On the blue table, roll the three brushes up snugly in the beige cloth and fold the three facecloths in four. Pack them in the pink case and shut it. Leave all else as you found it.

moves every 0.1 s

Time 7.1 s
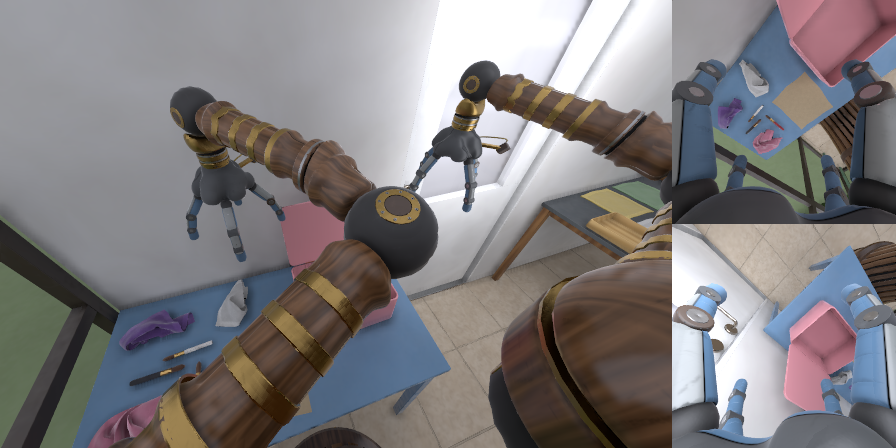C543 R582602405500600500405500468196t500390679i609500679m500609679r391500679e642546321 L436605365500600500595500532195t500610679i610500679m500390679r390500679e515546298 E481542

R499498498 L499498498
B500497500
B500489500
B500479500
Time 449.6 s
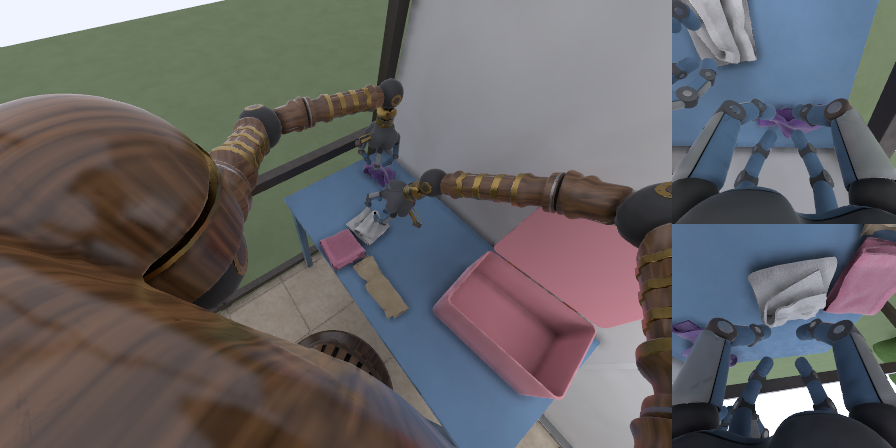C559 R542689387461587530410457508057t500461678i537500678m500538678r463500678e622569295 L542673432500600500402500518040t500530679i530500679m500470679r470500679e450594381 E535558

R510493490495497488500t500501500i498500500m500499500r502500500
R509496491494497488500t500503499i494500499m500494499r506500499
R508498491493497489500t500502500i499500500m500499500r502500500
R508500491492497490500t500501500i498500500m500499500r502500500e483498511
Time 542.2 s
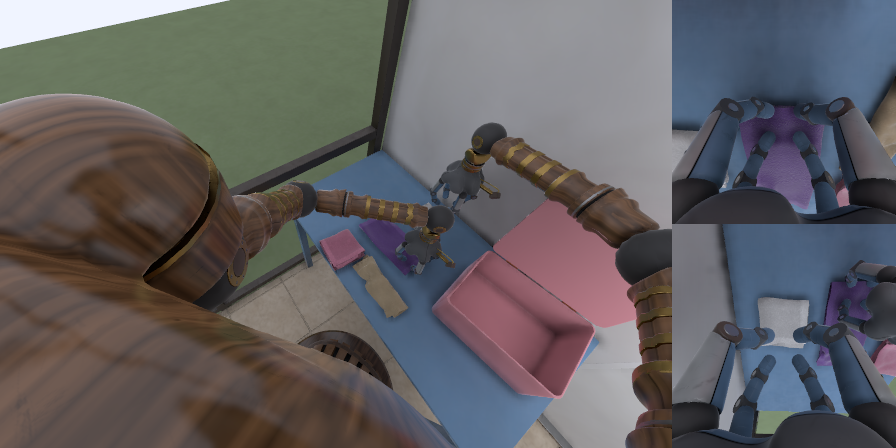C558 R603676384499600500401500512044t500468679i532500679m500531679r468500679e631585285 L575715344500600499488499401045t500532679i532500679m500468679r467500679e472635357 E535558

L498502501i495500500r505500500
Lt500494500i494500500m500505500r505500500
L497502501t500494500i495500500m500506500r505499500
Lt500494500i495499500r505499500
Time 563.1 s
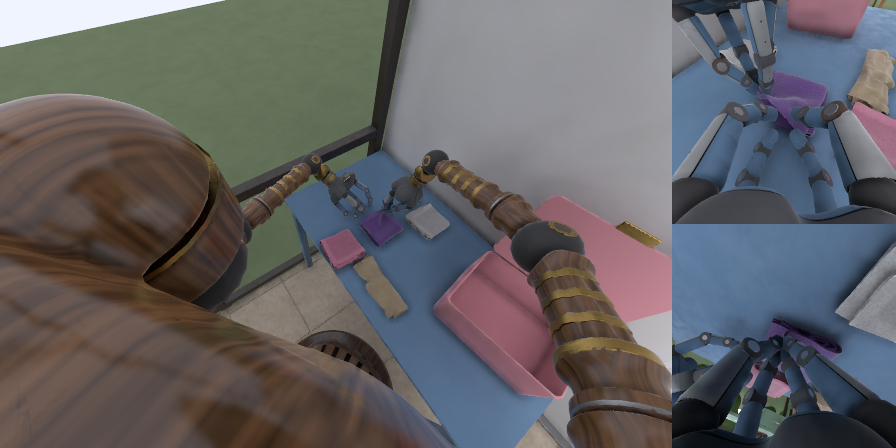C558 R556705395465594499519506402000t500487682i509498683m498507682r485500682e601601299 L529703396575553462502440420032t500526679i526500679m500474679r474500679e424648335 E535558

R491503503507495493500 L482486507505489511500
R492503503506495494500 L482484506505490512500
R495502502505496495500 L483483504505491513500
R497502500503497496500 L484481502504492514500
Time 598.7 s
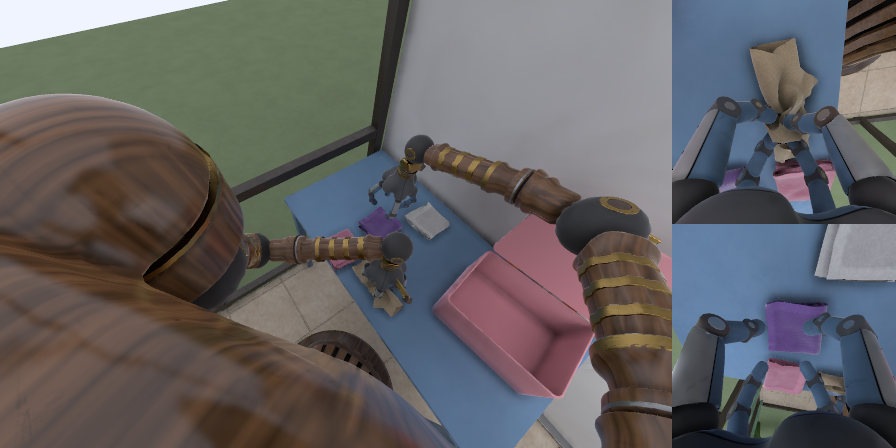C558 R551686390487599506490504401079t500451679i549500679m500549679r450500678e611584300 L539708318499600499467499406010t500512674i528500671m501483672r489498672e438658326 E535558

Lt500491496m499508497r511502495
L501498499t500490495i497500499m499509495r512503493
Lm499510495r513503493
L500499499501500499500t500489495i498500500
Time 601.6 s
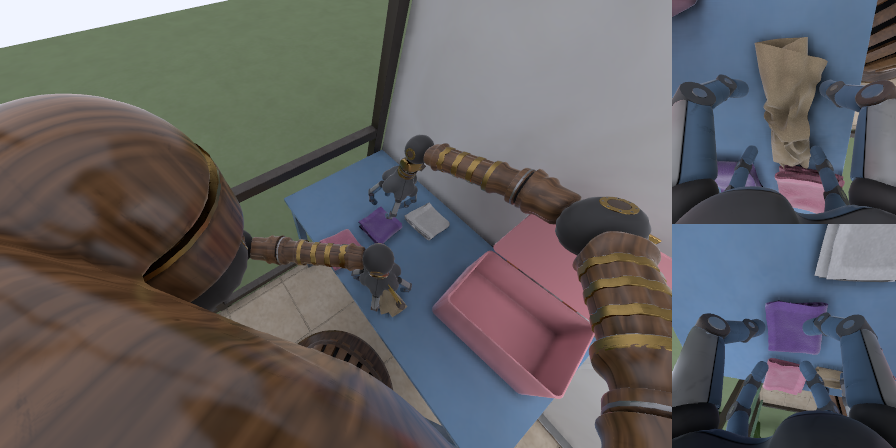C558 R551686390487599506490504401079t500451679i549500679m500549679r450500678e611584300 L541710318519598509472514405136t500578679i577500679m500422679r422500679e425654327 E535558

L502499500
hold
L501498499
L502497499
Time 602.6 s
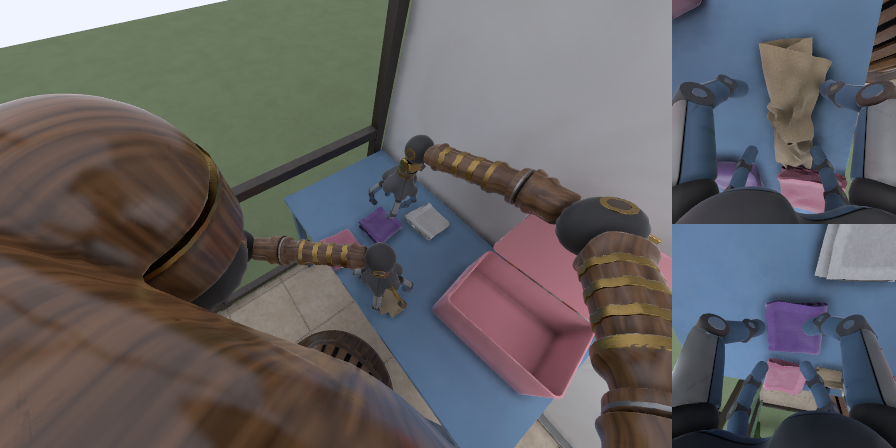C558 R551686390487599506490504401079t500451679i549500679m500549679r450500678e611584300 L542710318519598509471514405136t500578679i577500679m500422679r422500679e426654327 E535558

L501498499
L501498499
hold
hold
L501499499
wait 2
L500499498
hold
L500500498
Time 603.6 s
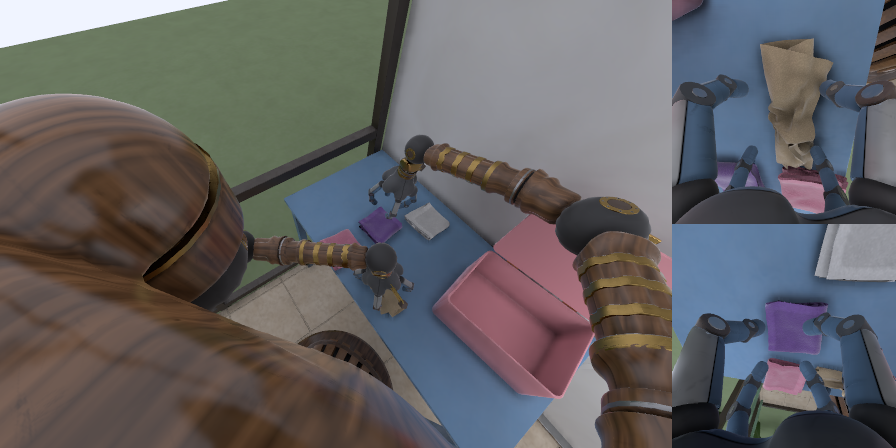C558 R551686390487599506490504401079t500451679i549500679m500549679r450500678e611584300 L542710318519598509471514405136t500578679i577500679m500422679r422500679e427654327 E535558

L500500498
L499501498
L499501498
L499501498
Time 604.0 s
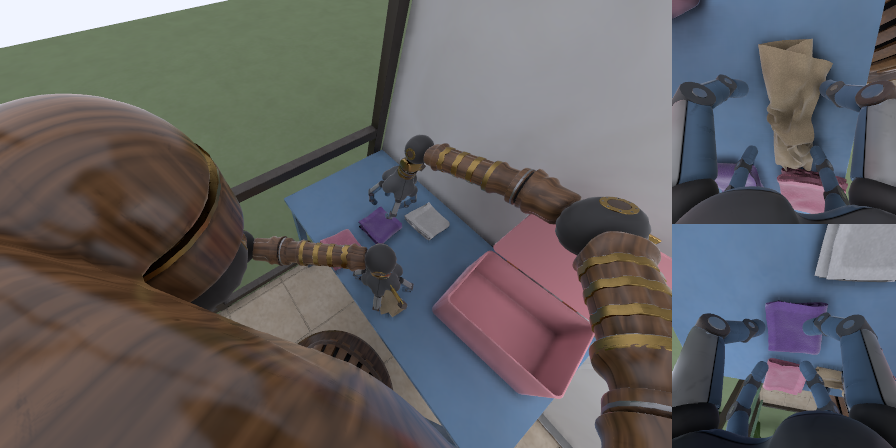C558 R551686390487599506490504401079t500451679i549500679m500549679r450500678e611584300 L542711318519598509472514405136t500578679i577500679m500422679r422500679e427654327 E535558

L499501497
L498501497
L498501497
L498501497
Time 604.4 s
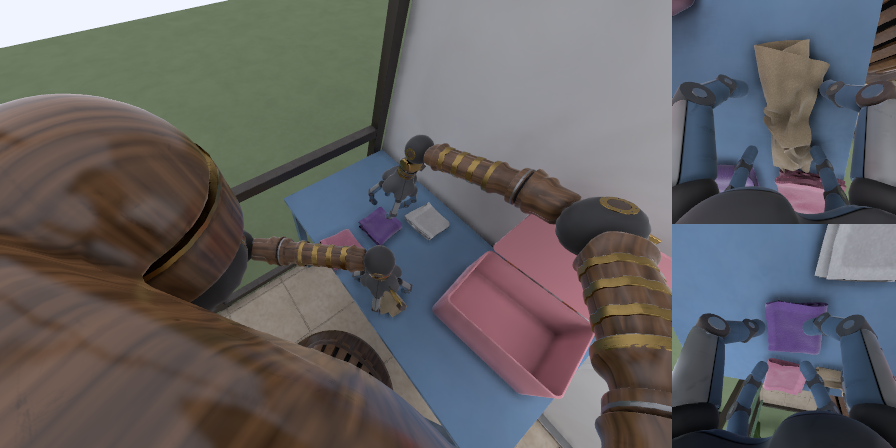C558 R551686390487599506490504401079t500451679i549500679m500549679r450500678e611584300 L541712317519598509471514405136t500578679i577500679m500422679r422500679e426654327 E535558

L498501498
hold
hold
hold
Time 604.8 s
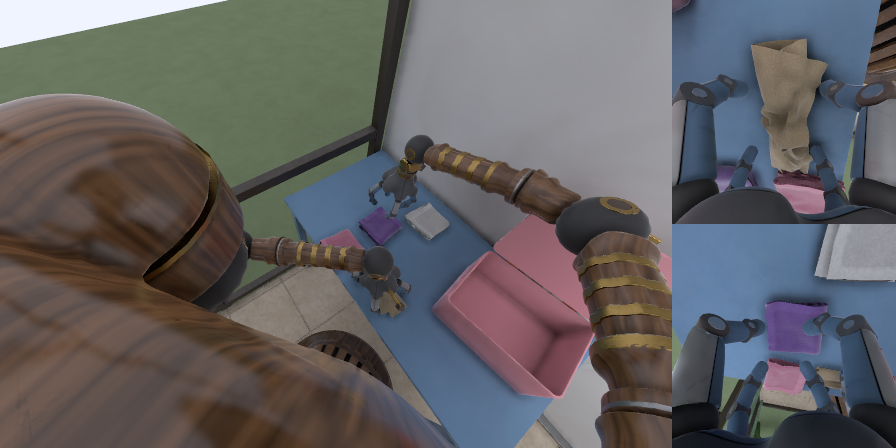C558 R551686390487599506490504401079t500451679i549500679m500549679r450500678e611584300 L541713317519598509471514405136t500578679i577500679m500422679r422500679e425654327 E535558

L498489497t500495500i495500500m500505500r505500500
L497480496t500489500i490500500m500510500r511500500
L498477496501500500500t500488500i488500500m500512500r512500500
L501477497502501499500t500489500i488500500m500512500r512500500
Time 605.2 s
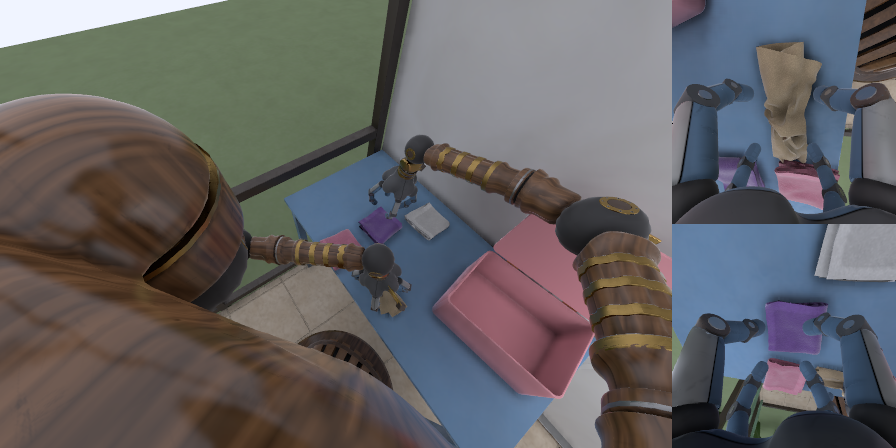C558 R551686390487599506490504401079t500451679i549500679m500549679r450500678e611584300 L540705316520598510471515405114t500566679i567500679m500433679r433500679e425653327 E535558

L503477497502502499500t500490500i489500500m500511500r511500500
L503479498502503499500t500496499i493500499m500507499r507500499
L502487498t500499500i498500500m500502500r501500500
L501494499t500498500i497500500m500503500r502500500
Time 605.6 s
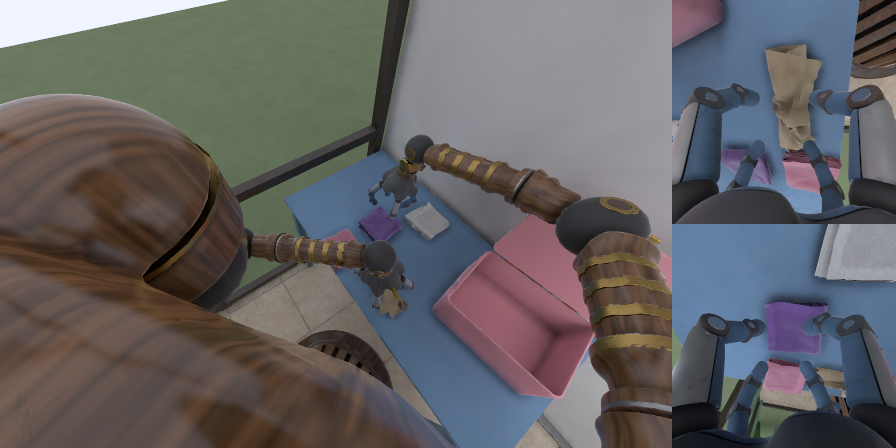C558 R551686390487599506490504401079t500451679i549500679m500549679r450500678e611584300 L541698316521597511469518407100t500560679i559500679m500440679r440500678e427653329 E535558

Lt500492499i489500498m500511498r510500499
Lt500499500i499500500m500502500r502500500
L500500499t500501500
L501503505500498500500
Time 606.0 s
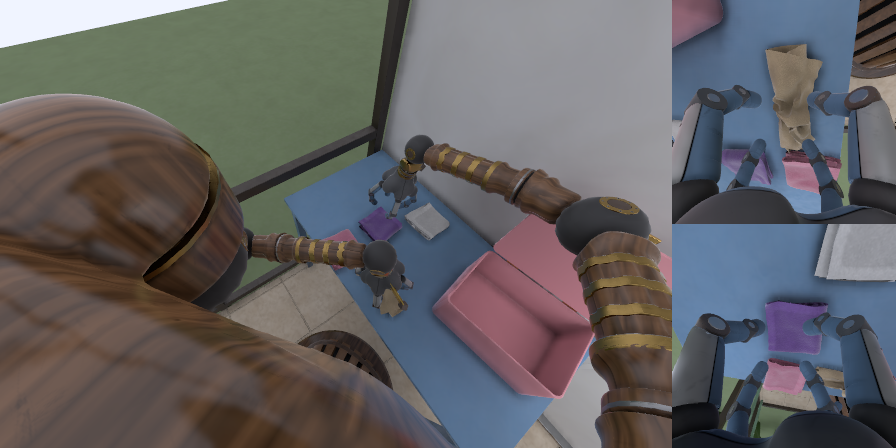C558 R551686390487599506490504401079t500451679i549500679m500549679r450500678e611584300 L541699316521597511469518407094t500557678i557500679m500444679r443500678e427653329 E535558

L501507512500495500500m500498500
L501508514499494500500
L501508514499495500500
L501508512499496500500
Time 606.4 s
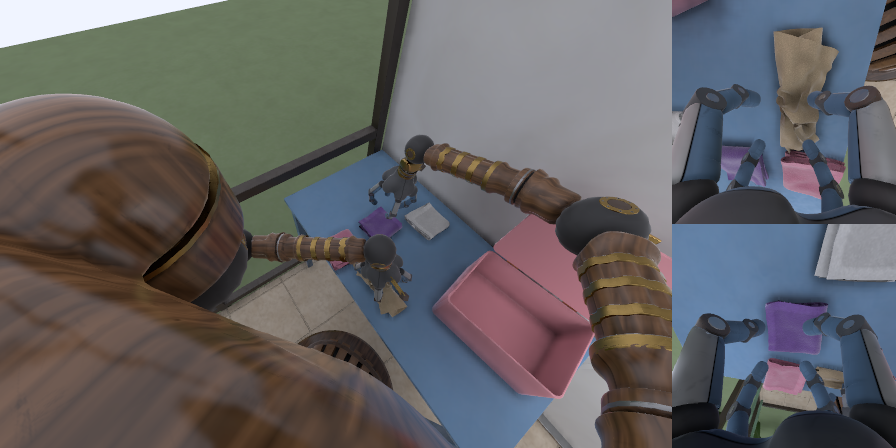C558 R551686390487599506490504401079t500451679i549500679m500549679r450500678e611584300 L541703323520597511476516404095t500557678i558500679m500443679r443500678e426654327 E535558

L500508509500497500500
L500508504500498500500
L500508500
L500508498
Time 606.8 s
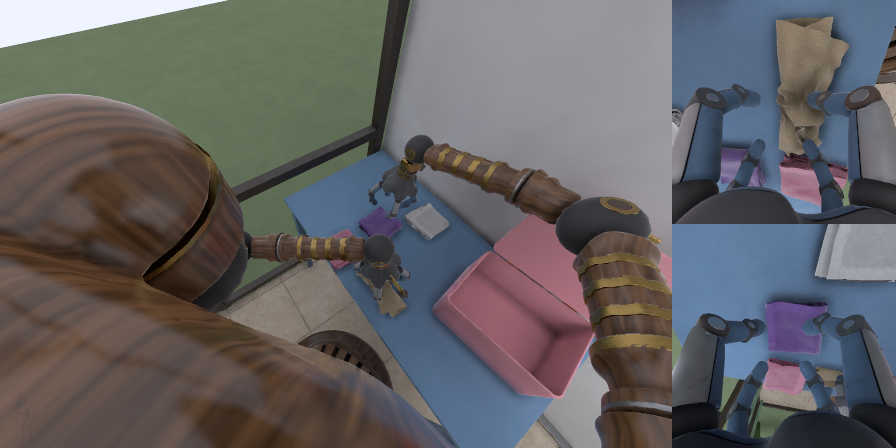C558 R551686390487599506490504401079t500451679i549500679m500549679r450500678e611584300 L541707325520597511479515404095t500557678i558500679m500443679r443500678e425654327 E535558

L500507499
hold
hold
L500499498
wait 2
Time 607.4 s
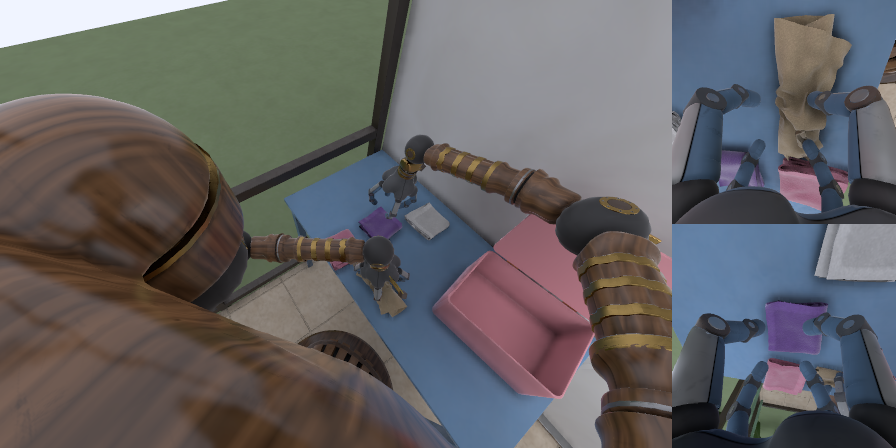C558 R551686390487599506490504401079t500451679i549500679m500549679r450500678e611584300 L541709325520597512479516404095t500557678i558500679m500443679r443500678e425654327 E535558

L501498500t500503500i503500500m500496500r496500500
L501498501t500509500i509500500m500491500r491500500
L501498501t500514500i514500500m500486500r486500500
L501498501t500516500i517500500m500483500r483500500
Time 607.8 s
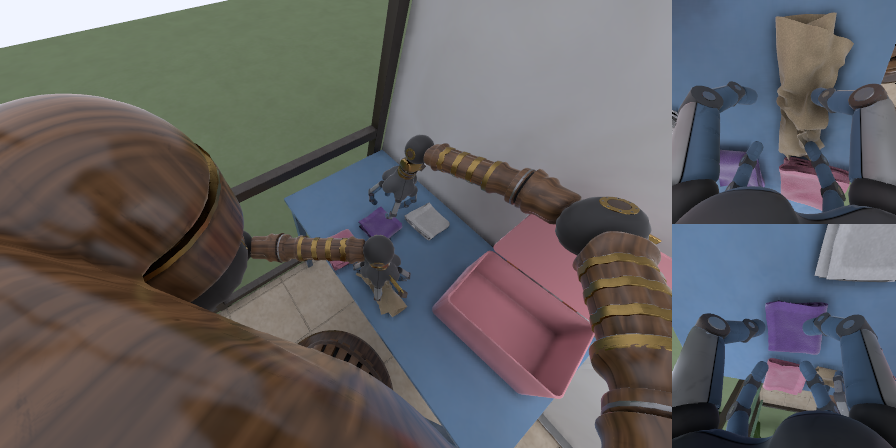C558 R551686390487599506490504401079t500451679i549500679m500549679r450500678e611584300 L542709326520597511479516404112t500566678i566500679m500434679r435500679e425654327 E535558

L502498501t500517500i518500500m500482500r482500500
Lt500517500i518500500m500482500r482500500
L501498500t500517500i518500500m500482500r482500500
L501498501t500513500i515500500m500485500r485500500
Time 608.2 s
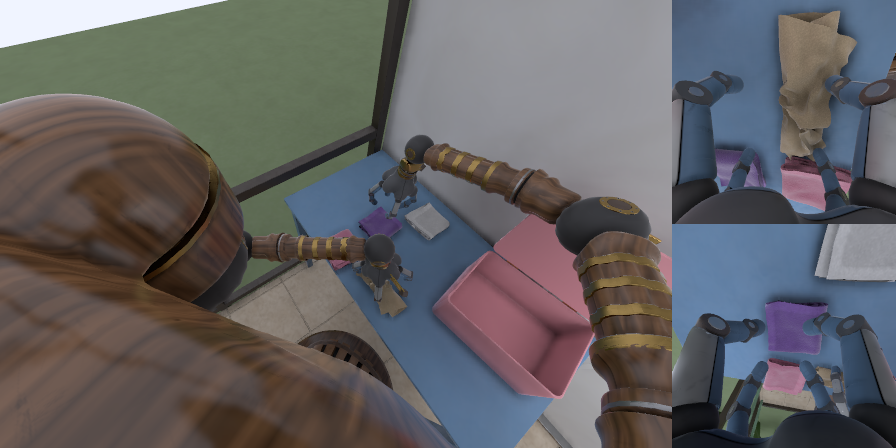C558 R551686390487599506490504401079t500451679i549500679m500549679r450500678e611584300 L542709326520597511479516404158t500589679i588500679m500412679r412500679e426654327 E535558

L501498501t500510500
L501498500t500506500
L501498500t500503500
L501498501t500499500
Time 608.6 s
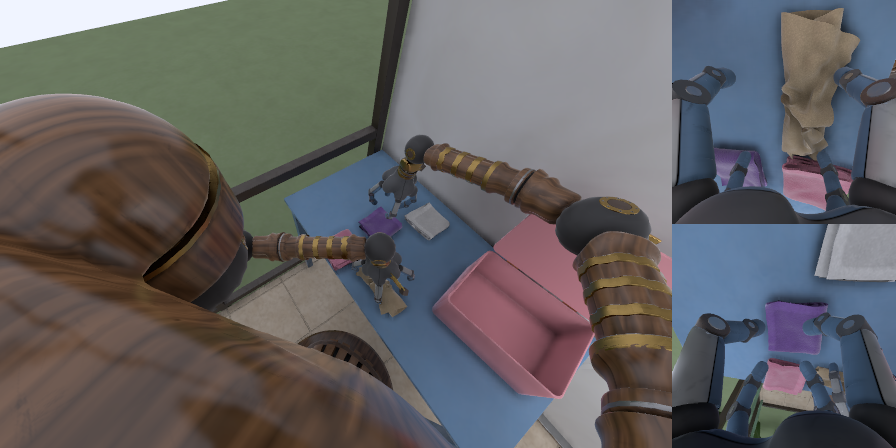C558 R551686390487599506490504401079t500451679i549500679m500549679r450500678e611584300 L543709327520597511479516404177t500599679i597500679m500403679r403500679e426654327 E535558

L501498501
L502498500t500499500
L502498500
L501498501
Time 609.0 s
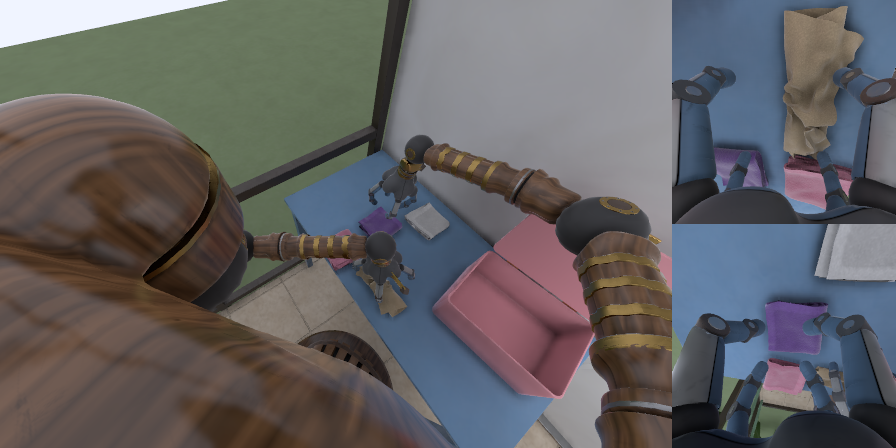C558 R551686390487599506490504401079t500451679i549500679m500549679r450500678e611584300 L543709328520597511479516404175t500598679i597500679m500403679r403500679e427654327 E535558

L501498501
L501498501
L501498500
L501498500
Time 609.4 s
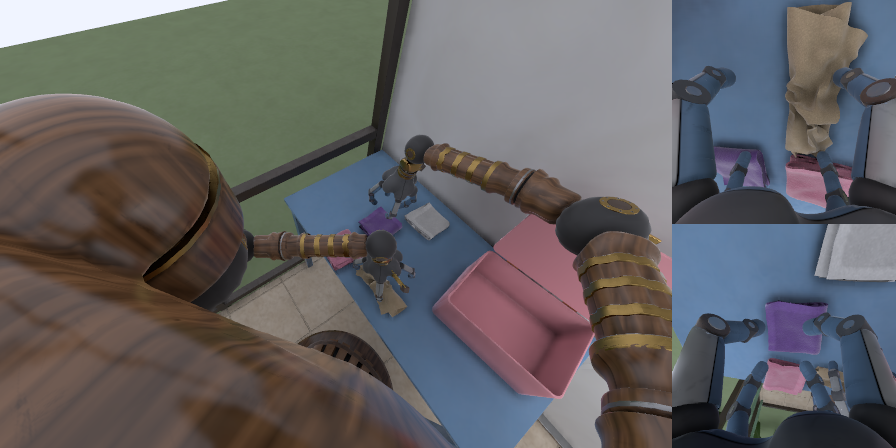C558 R551686390487599506490504401079t500451679i549500679m500549679r450500678e611584300 L543708329520597511479516404175t500598679i597500679m500403679r403500679e427654327 E535558

L501498500
L501498501
L501498501
L501498501
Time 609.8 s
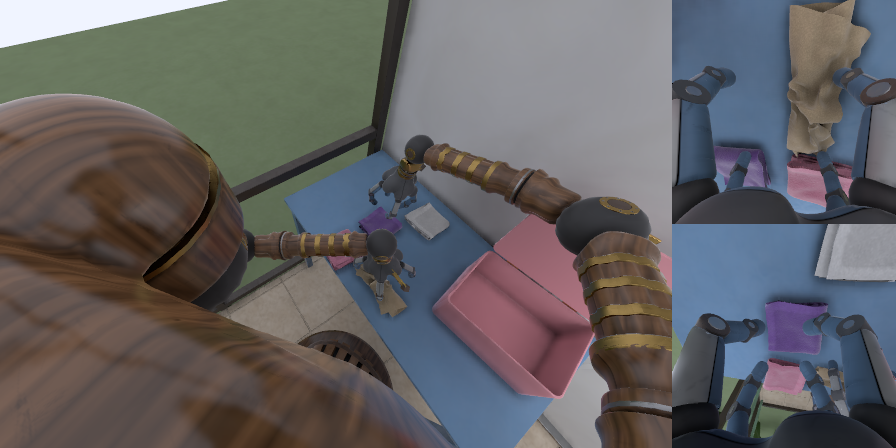C558 R551686390487599506490504401079t500451679i549500679m500549679r450500678e611584300 L544708330520597511479516404175t500598679i597500679m500403679r403500679e427654327 E535558

hold
L501498500
L502498501
hold
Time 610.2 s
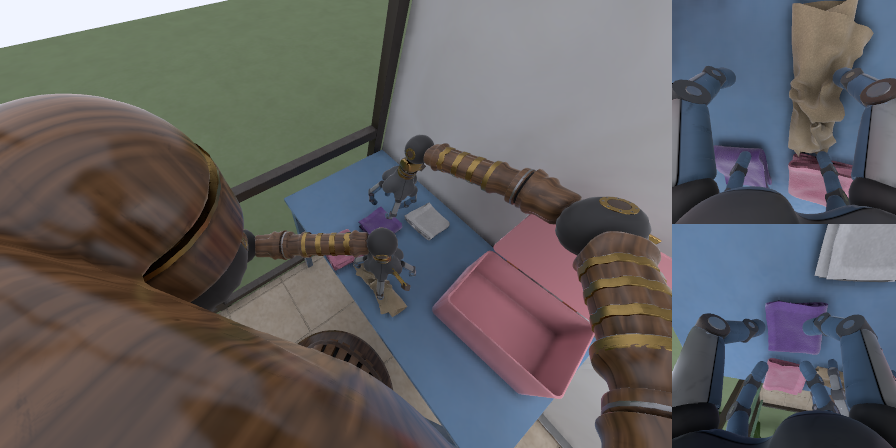C558 R551686390487599506490504401079t500451679i549500679m500549679r450500678e611584300 L544708331520597511479516404175t500598679i597500679m500403679r403500679e428654327 E535558

hold
L500498499
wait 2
L500488499t500497500i499500500m500502500r503500500
L500479498t500491500i493500500m500508500r508500500
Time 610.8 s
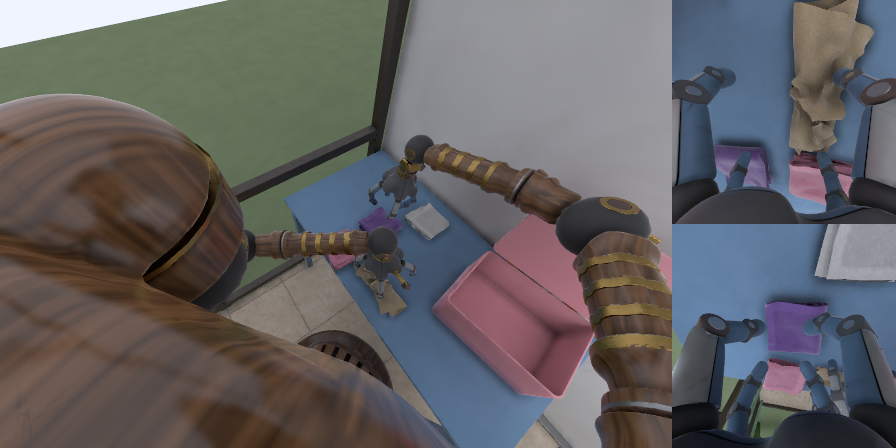C558 R551686390487599506490504401079t500451679i549500679m500549679r450500678e611584300 L544706331520597511479516404174t500597679i597500679m500403679r404500679e428654328 E535558

L498480491501501500500t500488500i489500500m500511500r512500500
L495485484501502500500t500491500i489500500m500511500r512500500
L493487480501503500500t500494500i489500500m500511500r512500500
L492488479501503500500t500496500i489500500m500511500r512500500
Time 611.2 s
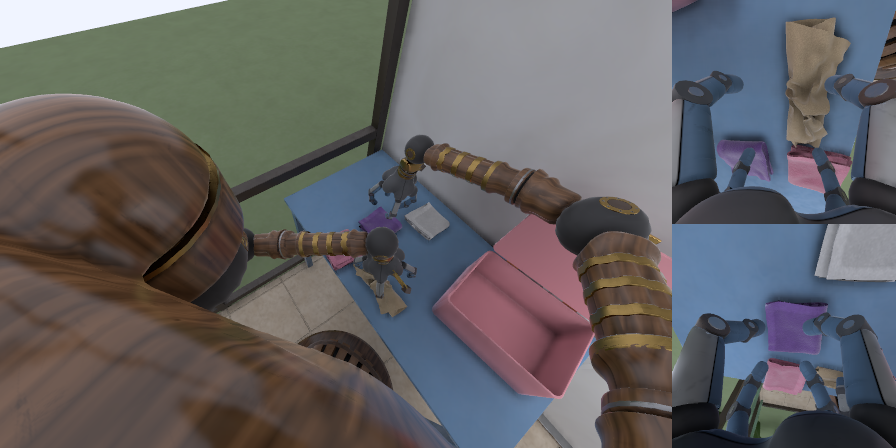C558 R551686390487599506490504401079t500451679i549500679m500549679r450500678e611584300 L542699325521597512476517404149t500585679i584500679m500416679r418500679e427654328 E535558

L492489479501503500500t500495500i489500500m500512500r512500500
L493490480500503500500t500493500i489500500m500512500r512500500
L496494487500502500500t500492500i489500500m500512500r512500500
Lt500491500i488500500m500512500r511500500
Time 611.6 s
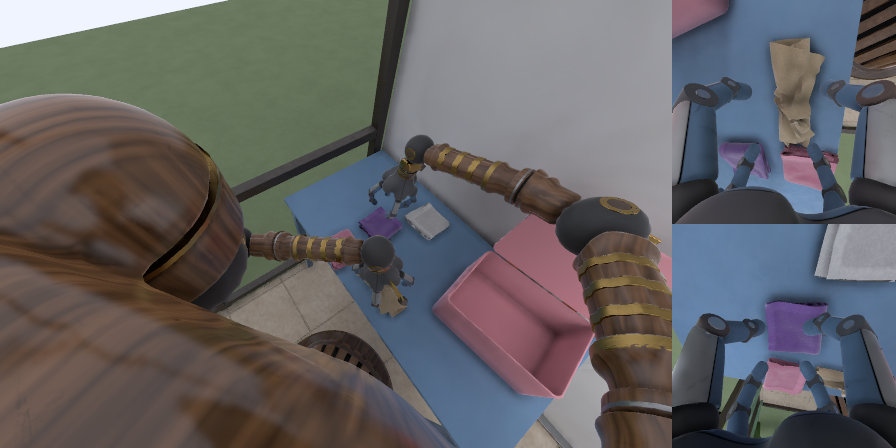C558 R551686390487599506490504401079t500451679i549500679m500549679r450500678e611584300 L539696318522597512473518406126t500577679i570500679m500431679r433500679e426653329 E535558

Lt500492500i489500500m500505500r505500500
Lt500489500i495500500m500505500r504500500
L500498499t500493500m500501500r501500500
Li492500499m500510499r509500499
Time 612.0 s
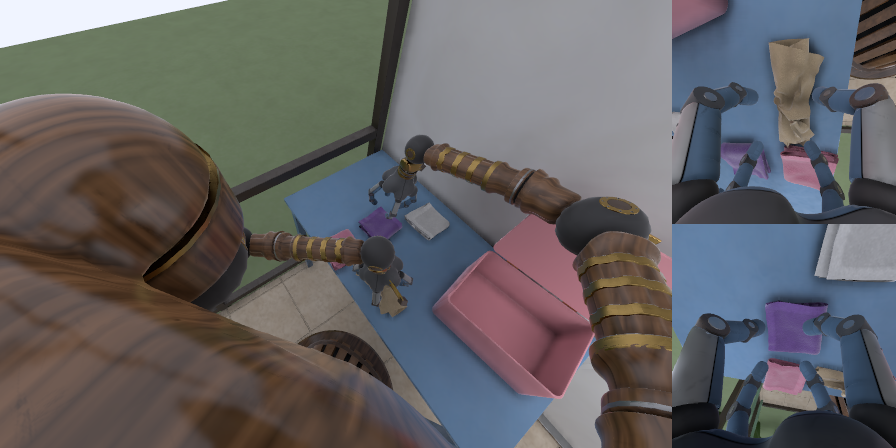C558 R551686390487599506490504401079t500451679i549500679m500549679r450500678e611584300 L539696318521597512472518406107t500565679i562500679m500438679r439500679e426653329 E535558

Lt500499500i498500500m500502500r501500500
Lt500499500i498500500m500502500r501500500
L501500500i502500500m500498500r497500500
L503506504500499500500i501500500m500499500r499500500
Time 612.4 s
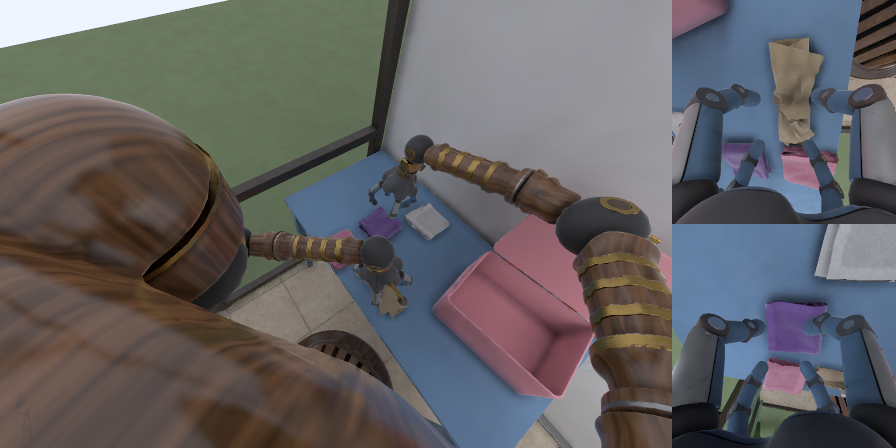C558 R551686390487599506490504401079t500451679i549500679m500549679r450500678e611584300 L539696318521597512472518406102t500564679i558500679m500442679r442500679e426653329 E535558

L504512508499497500500t500495500i494500499m500506499r506500499
L504514509499497501500t500492499i488500498m500511498r512500498
L504513509500497501500t500498500i502500500m500498500r498500500
L505513509500497500500t500501500
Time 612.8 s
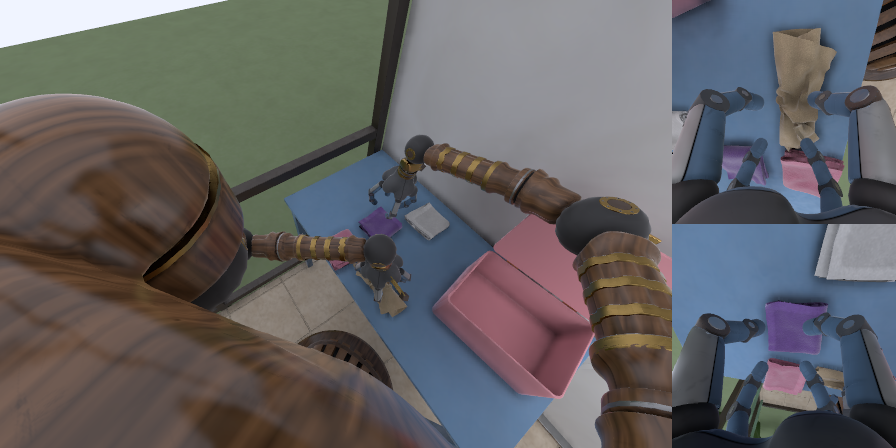C558 R551686390487599506490504401079t500451679i549500679m500549679r450500678e611584300 L541702323520597512476516404091t500558678i552500678m500448678r448500678e426654328 E535558

L504512508500497500500
L502509504
L500507501
L500506499
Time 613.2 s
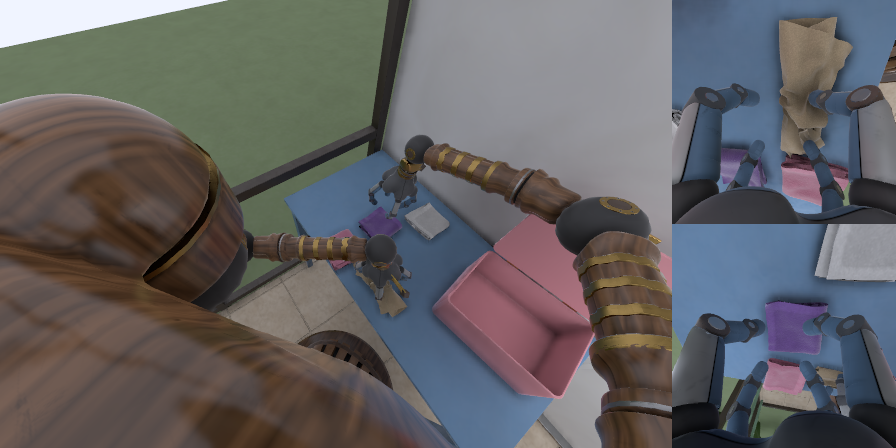C558 R551686390487599506490504401079t500451679i549500679m500549679r450500678e611584300 L542707325519597512479516404099t500560679i559500679m500441679r441500678e426654327 E535558

L500506498
L500506498
L500505499
hold
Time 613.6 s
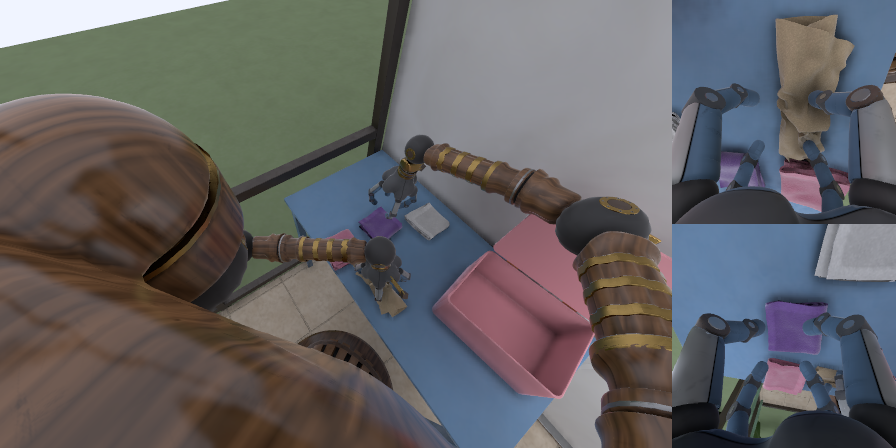C558 R551686390487599506490504401079t500451679i549500679m500549679r450500678e611584300 L542710325519597512479516404098t500559678i559500679m500441679r441499678e426654327 E535558

L500502499500500500500t500501501
Lt500502501r498501501
Lr498502501
L500502499r497502502
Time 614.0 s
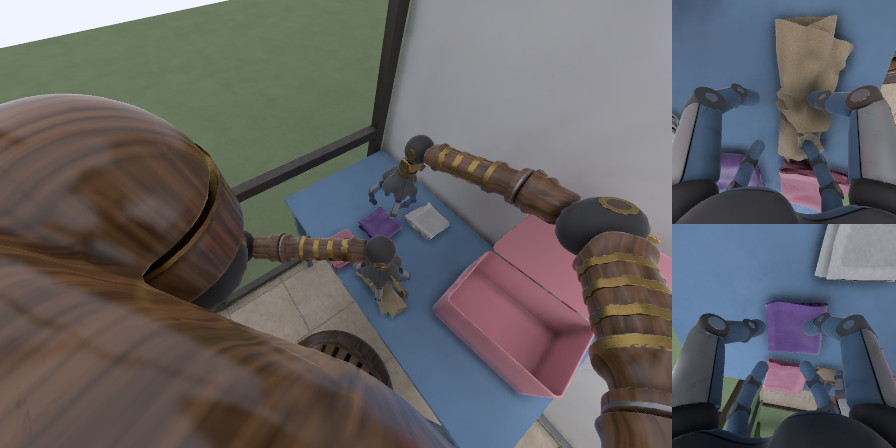C558 R551686390487599506490504401079t500451679i549500679m500549679r450500678e611584300 L542710325519598511479515403098t500558678i559500679m500441679r442499678e426654327 E535558

Lt500504501i501500500m500499500r496502502
L500501500t500510501i507500500m500493500r489503501
L501500501t500518501i512500500m500487500r481503501
L502500501t500525500i516500500m500484500r473502500e499502497
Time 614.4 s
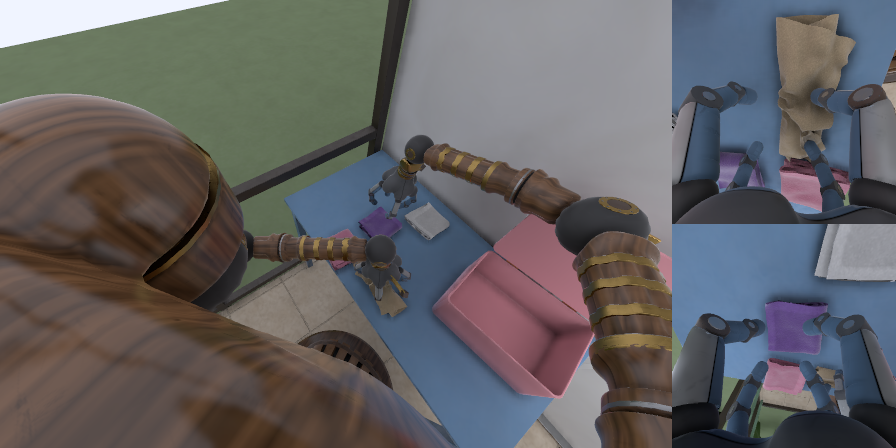C558 R551686390487599506490504401079t500451679i549500679m500549679r450500678e611584300 L542710326519598511479515403113t500567679i565500679m500435679r437501679e427654327 E535558

L502500501t500528499i518500500m500482500r468500499
L501500501t500527497i518500500m500482500r463499497
L501500501t500513499i518500500m500482500r471499496
L501498501t500504501i514500500m500487500r493499500
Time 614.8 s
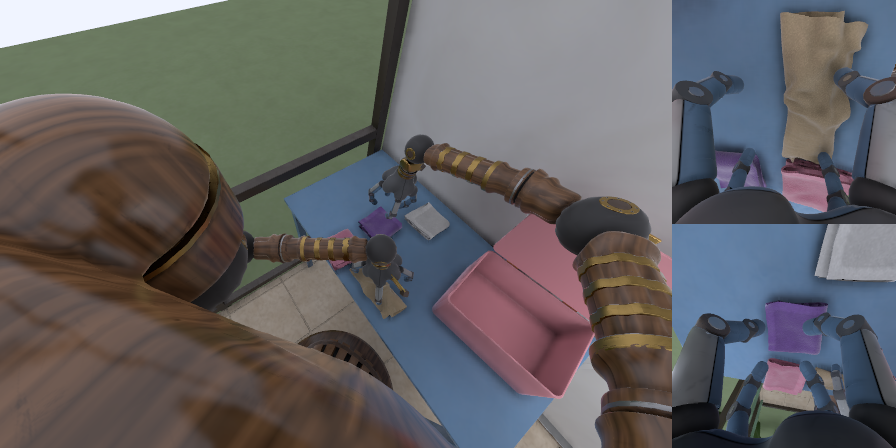C558 R551686390487599506490504401079t500451679i549500679m500549679r450500678e611584300 L543710326519598511479515404168t500600677i588500679m500412679r398501677e427654326 E535558

L501498500t500498502m500492500r505499502
L501498500t500497501r509499503
L501498501t500497500
L501498501
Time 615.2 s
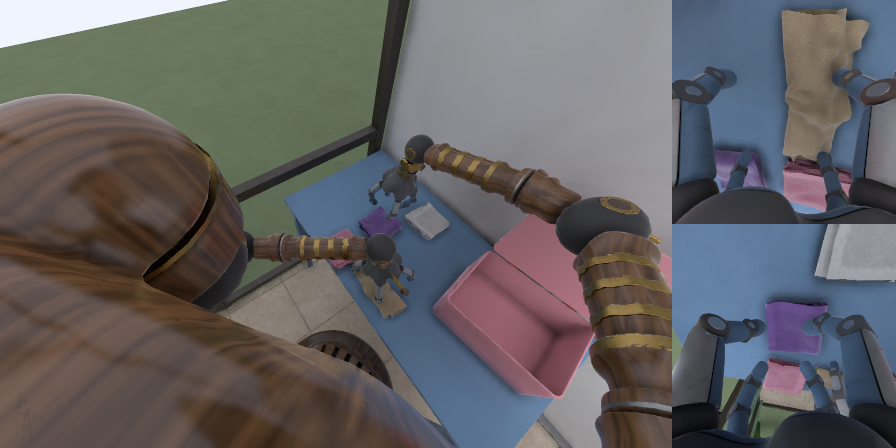C558 R551686390487599506490504401079t500451679i549500679m500549679r450500678e611584300 L543710327519597511479516404172t500596679i596500679m500404679r403500679e427654327 E535558

L501498501r501500500
L501498501t500499500i499500500m500502500r502500500
L501498501t500496501i493500501m500507501r507500501
L501498501t500495501m500507501r507500501
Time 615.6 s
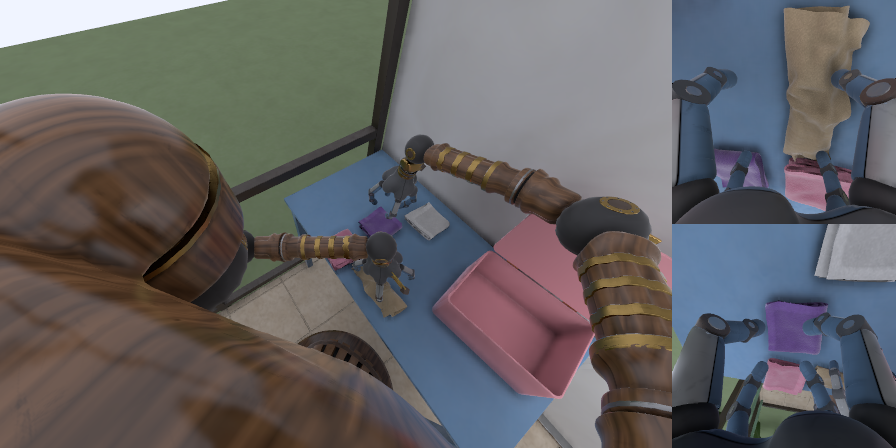C558 R551686390487599506490504401079t500451679i549500679m500549679r450500678e611584300 L543710328519597511479516404168t500595679i594500679m500407679r406500679e427654327 E535558

L501498501t500497501i496500501m500504501r504500501
Lt500499500i499500500m500501500r501500500
L501499500i501500499m500499499
L501499501r499500499
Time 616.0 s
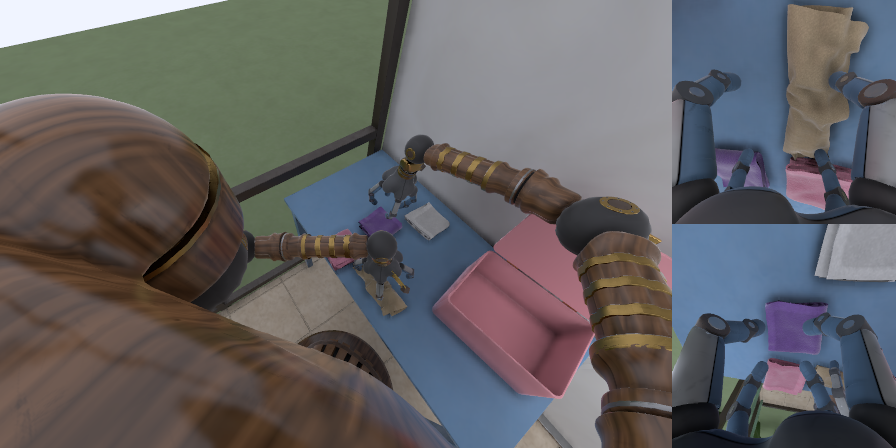C558 R551686390487599506490504401079t500451679i549500679m500549679r450500678e611584300 L544709329519597511479516404162t500592680i590500680m500411680r410500680e427654327 E535558

L501498501r500500499
L501498501t500498500
L502498501i499500500m500501500
L502498501
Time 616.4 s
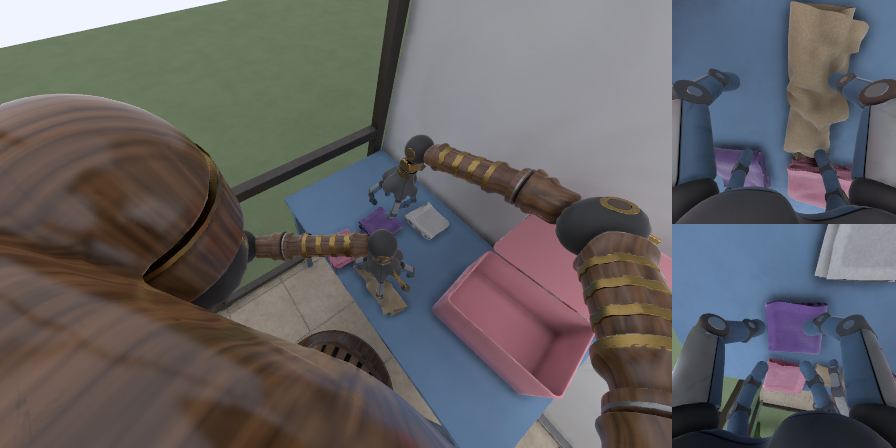C558 R551686390487599506490504401079t500451679i549500679m500549679r450500678e611584300 L544709330519597511479515404162t500591680i590500679m500410679r410500679e428655327 E535558

L501498501
hold
L501498501
hold
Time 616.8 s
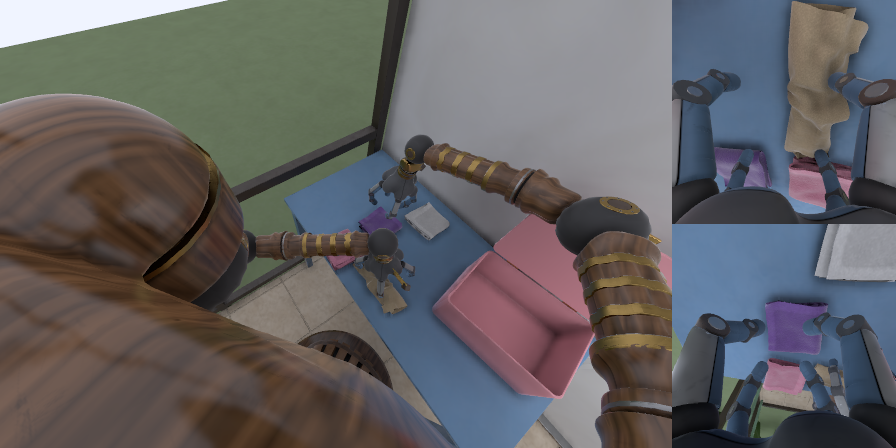C558 R551686390487599506490504401079t500451679i549500679m500549679r450500678e611584300 L545709331519597511479516404161t500591679i590500679m500410679r410500679e428655327 E535558

hold
hold
L500490498
L500481498t500496500i494500501m500506501r506500501
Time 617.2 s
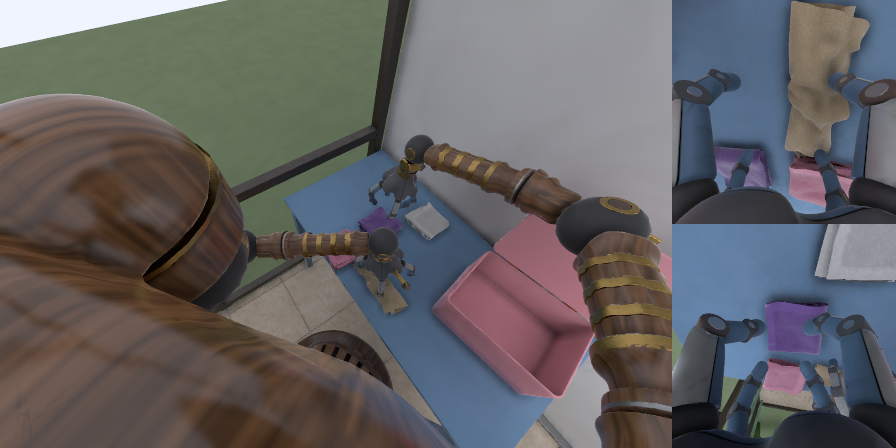C558 R551686390487599506490504401079t500451679i549500679m500549679r450500678e611584300 L545708331519597511479516404160t500590679i590500679m500410679r410500679e428655327 E535558

L499480496t500489500i485500501m500515501r516500501
L497483492501501500500t500483500i475500500m500524500r525500500
L496487487501502500500t500500499i502500499m500499499r499500499
L494489483501503500500t500501499i505500499m500496499r496500499
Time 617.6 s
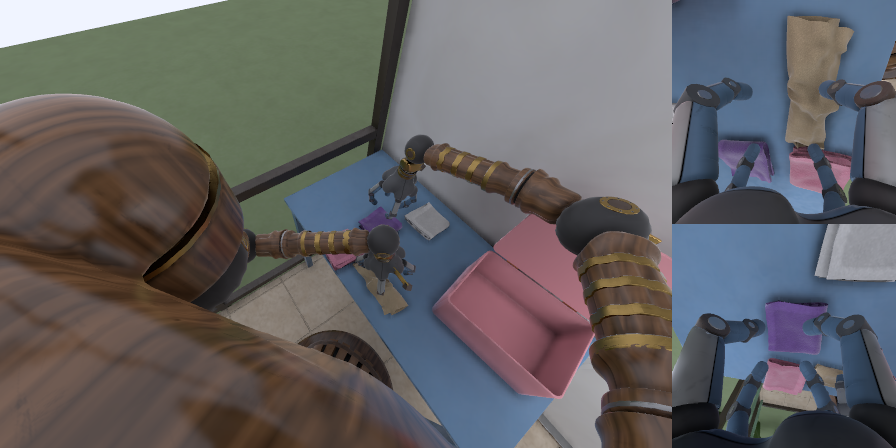C558 R551686390487599506490504401079t500451679i549500679m500549679r450500678e611584300 L544701329520597512478516404129t500577680i572500680m500428680r428500680e428654328 E535558

L493490482501503500500t500496499i501500499m500499499r499500499
L493490482500502500500t500489500i490500499m500511499r511500500
L493490482500502500500t500488500i489500500m500511500r512500500
L494491483500503500500t500488500i488500500m500512500r512500500
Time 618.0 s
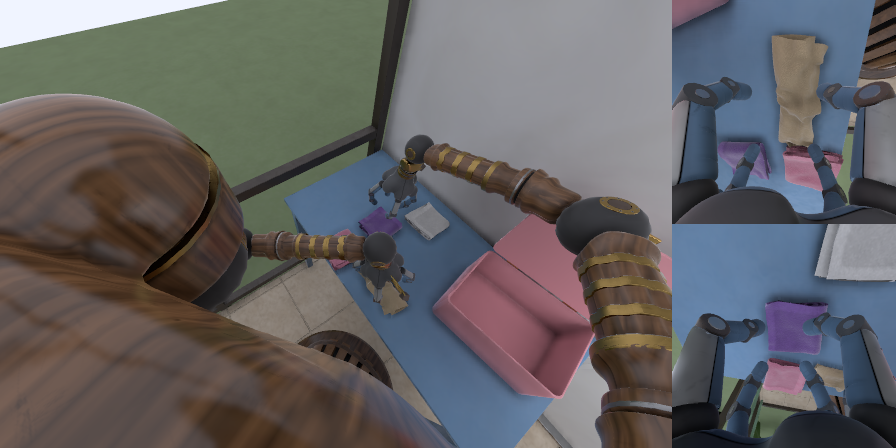C558 R551686390487599506490504401079t500451679i549500679m500549679r450500678e611584300 L540697320521597512474517405121t500571679i571500679m500430679r431500679e426653328 E535558

L497494489t500489500i489500500m500505500r505500500
Lt500494500i490500499m500511499r510500499
L500499499500500500500t500499500i499500500m500502500r502500500
Lt500497500i497500500m500503500r503500500
